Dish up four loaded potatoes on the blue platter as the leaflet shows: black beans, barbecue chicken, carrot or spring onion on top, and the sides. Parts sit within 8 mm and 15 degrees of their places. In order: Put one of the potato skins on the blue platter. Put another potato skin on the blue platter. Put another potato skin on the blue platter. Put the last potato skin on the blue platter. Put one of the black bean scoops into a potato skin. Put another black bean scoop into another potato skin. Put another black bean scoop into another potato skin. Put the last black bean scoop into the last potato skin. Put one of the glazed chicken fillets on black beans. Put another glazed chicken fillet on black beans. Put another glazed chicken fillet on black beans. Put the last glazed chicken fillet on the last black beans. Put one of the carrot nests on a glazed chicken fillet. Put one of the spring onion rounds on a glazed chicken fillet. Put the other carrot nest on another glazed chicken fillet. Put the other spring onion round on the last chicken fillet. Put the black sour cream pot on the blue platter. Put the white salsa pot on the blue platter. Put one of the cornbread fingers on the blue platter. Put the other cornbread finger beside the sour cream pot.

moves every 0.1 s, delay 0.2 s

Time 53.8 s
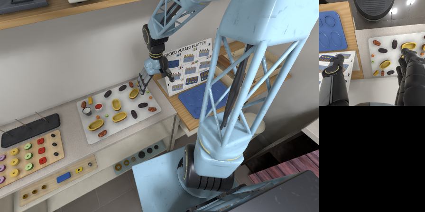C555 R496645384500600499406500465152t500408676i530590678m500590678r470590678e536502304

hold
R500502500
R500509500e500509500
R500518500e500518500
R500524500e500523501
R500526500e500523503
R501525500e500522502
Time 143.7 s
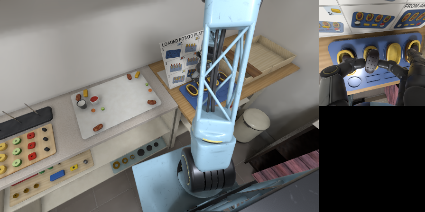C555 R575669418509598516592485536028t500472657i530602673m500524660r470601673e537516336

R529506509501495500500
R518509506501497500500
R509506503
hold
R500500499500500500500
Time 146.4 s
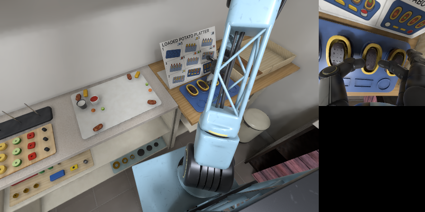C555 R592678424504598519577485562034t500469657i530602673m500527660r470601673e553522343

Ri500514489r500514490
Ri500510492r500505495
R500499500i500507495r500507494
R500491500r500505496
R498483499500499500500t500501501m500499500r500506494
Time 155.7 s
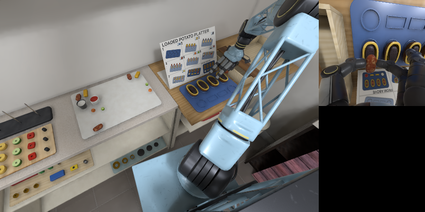C555 R611669434486599493413485454023t500474657i530600674m500520660r470600674e595539344

R500513496500492500500
R499515497500492500500
R499515498500495500500
R500512499500498500500t500502500
R500508499t500501500m500499499
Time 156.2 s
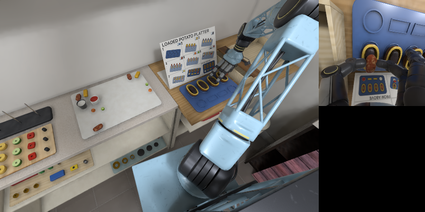C555 R611674433487599491418485445023t500474657i530600674m500520660r470600674e596541345

Rt500499500m500501500
R499501500
Rt500499500m500501500
R500500500t500499500m500501500
Rt500496500m500503500
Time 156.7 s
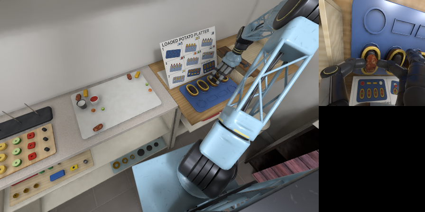C555 R611677432487599491419484444026t500472658i530600674m500521660r470600674e597542346

Rt500493500i500508495m500508500r500508495
Rt500495500i500515491m500507500r500516490
Rt500498500i500516490r500518488
Rt500501500i500514490r500516489
R500494500i500510492r500510492
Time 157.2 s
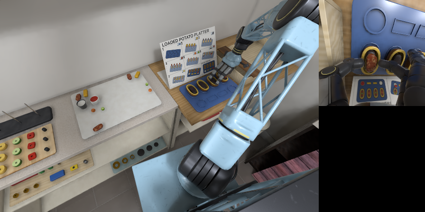C555 R611677432487599491419484444037t500467658i530607670m500528660r470606670e597542346

R500485500i500508494r500506495
R494476497500499500500r500503497
R487471493500497500500
R473475487500493500500t500498500i500501499m500502500
R460482481500490500500r500501499
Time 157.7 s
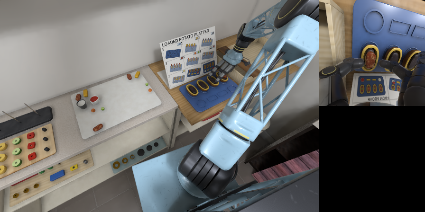C555 R610672432487599491419485443038t500468658i530624658m500530660r470623658e596539344

R450492476500488500500
R447497475500487500500
R447500475500487499500
R448500475500488499500
R448500475501488499500
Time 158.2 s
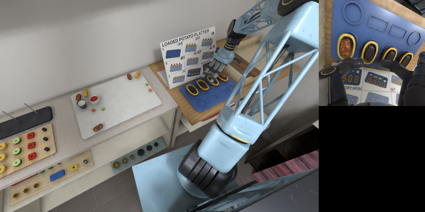C555 R590664422490599490430486430042t500467658i530625657m500531660r470624657e586527336

R448501475501487500500
R448501475501487500500
R448501475500487500500
R448501474501488499500
R447501475501488500500
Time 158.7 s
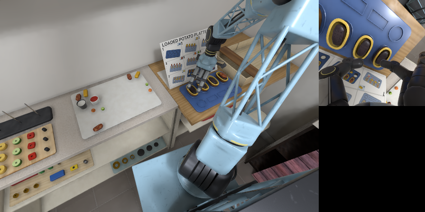C555 R560665408494599491450489414042t500466658i530625657m500531660r470625657e571517328

R448501475501487500500
R449501475501487500500
R448501474501487500500
R447501474501488500500
R448501475501487500500
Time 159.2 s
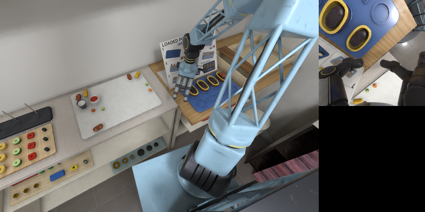C555 R536665396498600492469492405042t500466658i530625657m500531660r470625657e561512325

R449501475501487500500
R448501475501487501500
R448501474501488501500
R448501475501488501500
R448501475502487501500
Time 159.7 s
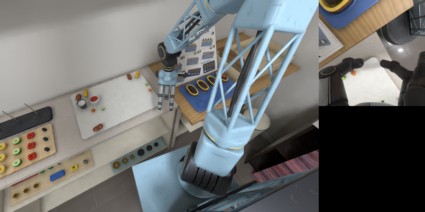C555 R509666383500600494491494401042t500466658i530625657m500531660r470625657e550509322

R448501475502487501500
R448501474501487500500
R448501474501488501500
R448501475501488501500
R449501475501487501500
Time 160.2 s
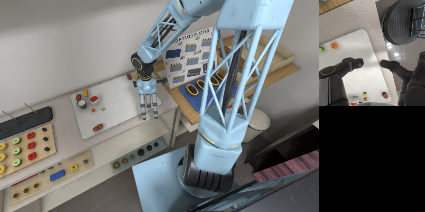C555 R482666370501600497514497401042t500466658i530625657m500531660r470625657e539509323

R448501475501487501500
R448501475501487501500
R448501474501487501500
R448501474500487501500
R448501475500488501500
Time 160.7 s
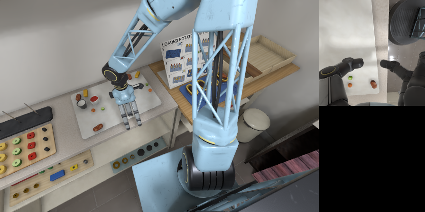C555 R455667357501600500536500407042t500466658i530625657m500531660r470625657e526511327

R449502475499488501500
R449503475500487501500
R453505478500488501500
R460507481500490500500
R472510486500493500500
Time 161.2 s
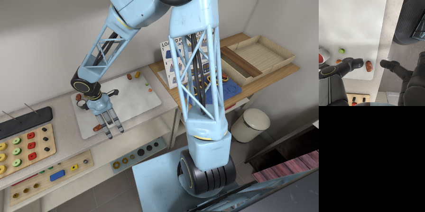C555 R428668343500600500557500418042t500466658i530625657m500531660r470625657e511518334

R483512491500496501500
R492508495
R497503499
hold
hold
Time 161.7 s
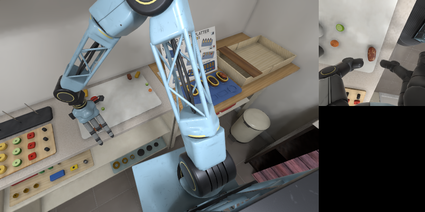C555 R414673337500600500565500424042t500466658i530625657m500531660r470625657e499524338

hold
R501509500t500501500m500499499
R501518501
R500527501m500499500
R500529501500501500500t500502500m500499500
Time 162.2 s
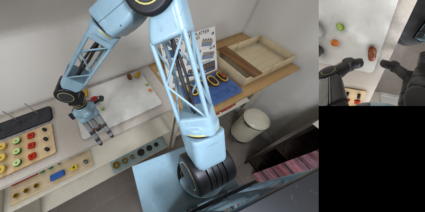C555 R414674337500600500565500424042t500466658i530625657m500531660r470625657e499525339

R501524500t500505500m500496500
R501516500m500495500
Rt500504500
R500502500t500503500m500495500
hold
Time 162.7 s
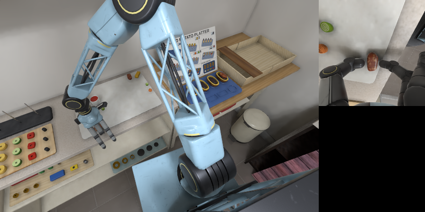C555 R415686337500600500565500424034t500470658i530625657m500528660r470625657e492530343

Rt500503500m500496500
Rm500496501
Rt500503501m500496501
Rt500499500i500499501m500499500r500499501
R500501500t500501499i500495504m500497498r500496504
R500500500t500502498i500493506m500494497r500493506
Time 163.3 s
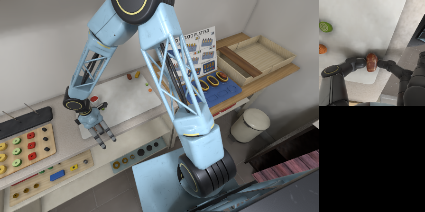C555 R415686337500600500565500424025t500474658i530625657m500522660r470625657e492531343

R500492500i500493506m500495498r500493506
R501482500t500504499i500492506m500494499r500492506
R504470502500501500500i500492506m500495499r500492506
R510464505500503500500i500492506r500492506
R525467512500507500500i500492505r500492505
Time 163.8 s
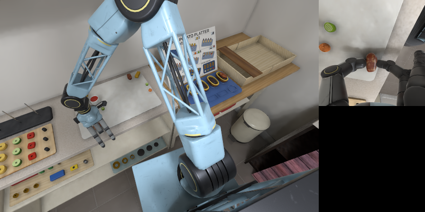C555 R415682337500600500565500424023t500474657i530615665m500521660r470616664e494529342

R541475519499511500500i500492505r500492505
R551485525499514499500r500493504
R553492526499515499500i500494503r500493504
R553497526498516499500
R553499526498516499500t500503499r500496502
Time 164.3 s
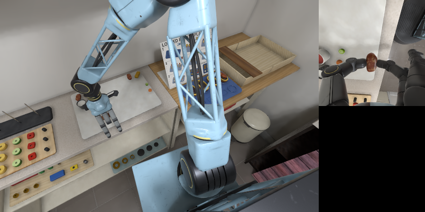C555 R432669346500600500551500414023t500474658i530605672m500521660r470604672e511518334

R554499527498515499500i500498501
R553499526499515499500
R554499526499515499500
R554499526499515499500
R554499527499515499500
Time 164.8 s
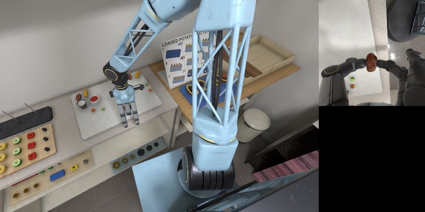C555 R460668359500600497525497403023t500474658i530600674m500521660r470600674e528512329

R553499526499515499500
R553499526499515499500
R553499526498515499500
R554499526498515499500
R554499526499515500500
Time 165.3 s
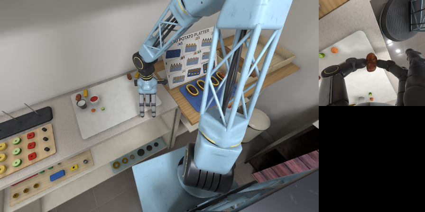C555 R488667373499600495498495400023t500474658i530600674m500521660r470600674e541510324

R554498526500516500500
R553498526499516499500
R553499526499515499500
R553499526499515500500
R554499525499515500500
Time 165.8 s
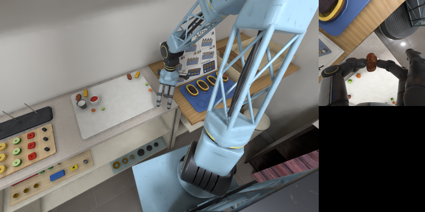C555 R518667388497600492468492406023t500474658i530600674m500521660r470600674e555511324

R554499526499515500500
R553499527499515500500e516507506
R553499526500515500500e516508507
R553499526500515500500
R554498526500515499500
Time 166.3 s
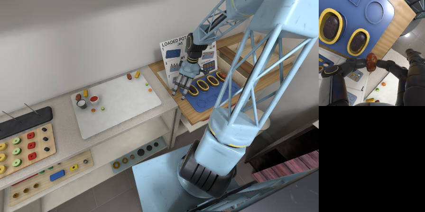C555 R543666400494599491446489417023t500474658i530600674m500521660r470600674e564514326

R554499525500515499500
R552499526500515499500
R553500525500516499500
R552500526501515500500
R546502522501513500500
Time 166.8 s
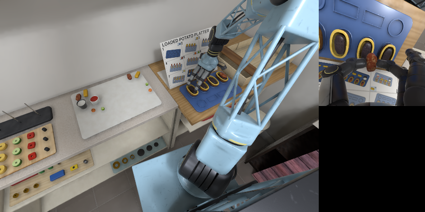C555 R571666414492599492425489435023t500474658i530600674m500521660r470600674e574519331

R539504518501511499500
R527507513500508499500
R517508509500505499500
R508506504
R502502501
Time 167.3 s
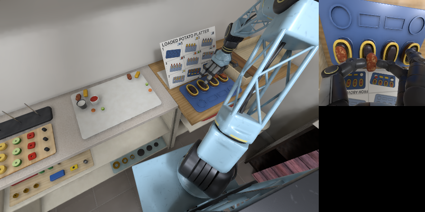C555 R592668424490599494413489452023t500474658i530600674m500521660r470600674e584527337

hold
hold
hold
R498505499
R498510499501499500500
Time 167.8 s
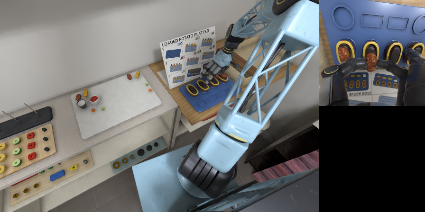C555 R592669424491599494413489452023t500474658i530600674m500521660r470600674e584528338

R498516499
R499517499500499500500
R499514500
R499509500t500502499m500496498
R500504500t500501500m500499500
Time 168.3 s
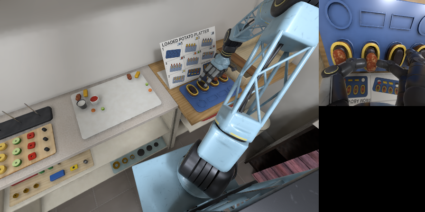C555 R592675424491599495414489451023t500474658i530600674m500521660r470600674e585530340

R500502500t500499500m500501500
hold
Rt500499500m500501500
Rt500499500
Rt500496500m500503500
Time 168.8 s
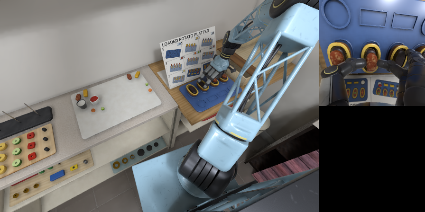C555 R592677424491599495414489451026t500473658i530600674m500522660r470600674e586531341

Rt500492501i500508495m500508499r500508495
Rt500494500i500516490r500516490
Rt500498500i500518488m500504500r500518488
Ri500516489r500516489
Ri500510492r500510492
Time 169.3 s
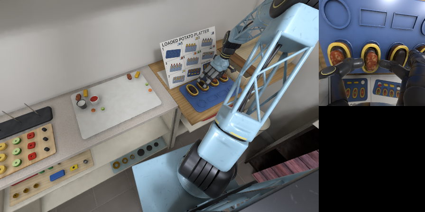C555 R592677424491599495414489451039t500467658i530610668m500529660r470610668e586531341

R500498500i500506495r500506495
R500490500i500503497r500503497
R498481499i500502498r500503498
R490474497500501500500
R478473495500502500500t500498500m500502500
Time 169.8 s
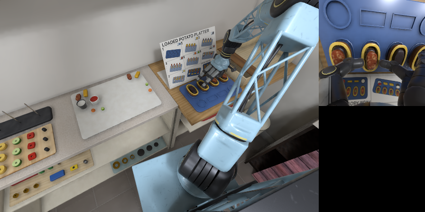C555 R591673424491599495414490451038t500468658i530624658m500529660r470624657e585529339

R462478492500503500500i500501500
R449487488500503500500
R443495487500504500500
R442498487500504500500
R442500487500504500500
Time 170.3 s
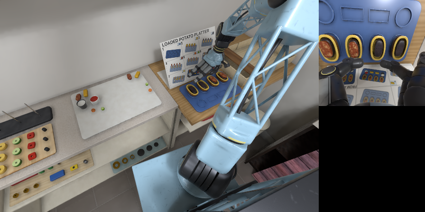C555 R574664420491600496411490455041t500467658i530625656m500531660r470625657e576522334

R442501487501504500500
R442501487501504500500
R442500487501504500500
R442500487501504499500
R442501487501504499500
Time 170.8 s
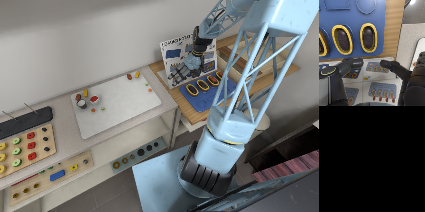C555 R544664413492600498408492462042t500466658i530625657m500531660r470625657e562516331

R442501487501504500500
R442501488501504500500
R442501488500504500500
R441501488501504500500
R442501489501504500500
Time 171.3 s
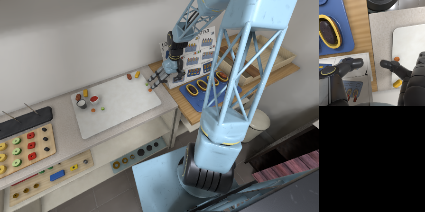C555 R514665406494600500405494469042t500466658i530625657m500531660r470625657e547513330

R442500489501504500500
R442501490501504499500
R442501490501504499500
R441501491501504500500
R441501491501504500500
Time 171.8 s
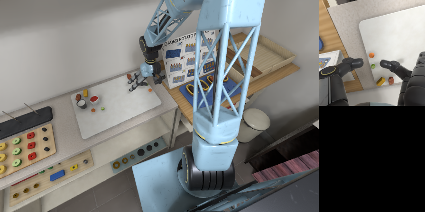C555 R481666400496600502403497477042t500466658i530625657m500531660r470625657e529513331

R441501492501504500500
R441501492501504500500
R441501493501504500500
R441501494501504499500
R441500494501504499500
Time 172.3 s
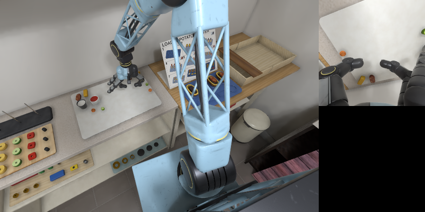C555 R453666397497600504401498484042t500466658i530625657m500531660r470625657e516516333

R441500494501504500500
R441501494501504500500
R441501495501504500500
R441501495500504500500
R442501494500505500500
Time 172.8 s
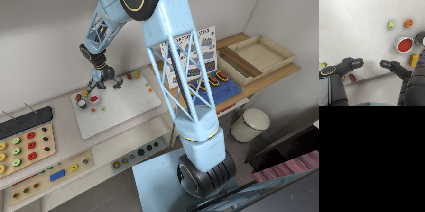C555 R420667394500600505400500493042t500466658i530625657m500531660r470625657e494525336

R442501494500504501500
R441501494501504501500
R441502495501504501500
R443504495501504501500
R450506496500503501500
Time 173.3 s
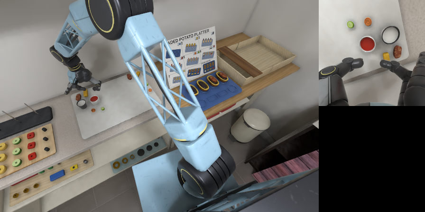C555 R392667391501600505400501500042t500466658i530625657m500531660r470625657e479535338

R460508497500503501500
R473510498
R484511498501501501500
R494507499
hold
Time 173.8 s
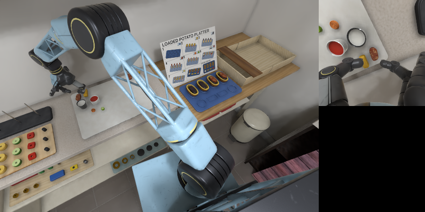C555 R371672389501600505400501506042t500466658i530625657m500531660r470625657e463548339

hold
hold
hold
R500508499t500501500m500499500
R500517497500499500500
R500527497
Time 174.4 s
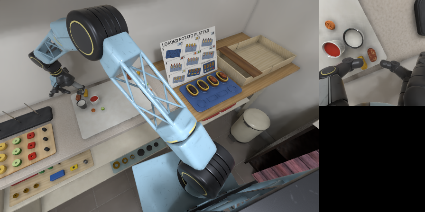C555 R370673389500600505400500506042t500466658i530625657m500531660r470625657e462549338

R500529498500499500500t500503500m500498500
R501524499500499500500t500505500m500495500
R501516500t500505500m500495500
R500507500t500504500m500495500
Rt500503500m500495500
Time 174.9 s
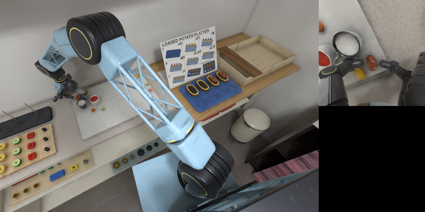C555 R370685388500600505400500504037t500469658i530625657m500529660r470625657e459554340

Rt500503500m500495500
Rt500503500m500495500
Rt500504500m500495500
Rt500500499m500498499
Rt500501498i500497502m500496497r500497502
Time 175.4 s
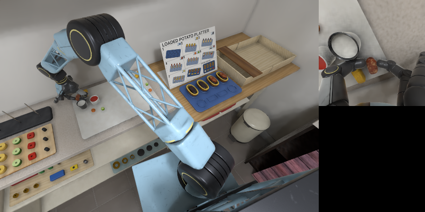C555 R370687388500600505400500504025t500474658i530625657m500522660r470625657e458555341

Rt500503498i500493506m500493496r500493506
R501499500t500503498i500493506m500494497r500493506
R501491500t500504498i500492506m500494498r500492506
R501482500i500492506r500492506
R504471501t500504499i500492506r500492506
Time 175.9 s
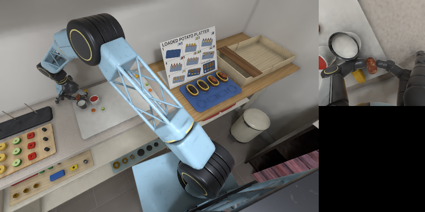C555 R370686388500600505400500504023t500474658i530618662m500520659r470619662e458555341

R511466502500499500500i500492505m500495498r500492505
R527467504500498500500i500492505r500492505
R544474505500497500500t500503499i500493504r500493504
R554485507499496500500i500493504r500493504
R557492507499496500500
